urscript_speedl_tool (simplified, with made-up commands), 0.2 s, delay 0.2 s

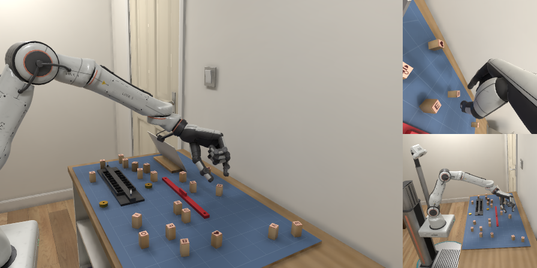R 69 400 973, 38 79 -48, 86 -11 50, 24, tips 22 35 176, 22 98 178, 9 62 106, -14 57 94, -30 56 85. Base. Camera 489, 1 26 97, 100 -3 0

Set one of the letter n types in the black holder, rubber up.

speedl(in_tool([-0.004, 0.002, 0.006, 0.67, 0.79, 1.35]), a=5)
rq_move(210)
set_thumb([0.000, 0.000, 0.000])
set_index([0.000, 0.000, 0.000])
set_middle([0.000, 0.000, 0.000])
set_ring([0.000, 0.000, 0.000])
set_little([0.000, 0.000, 0.000])
set_base([0.000, 0.000, 0.00])
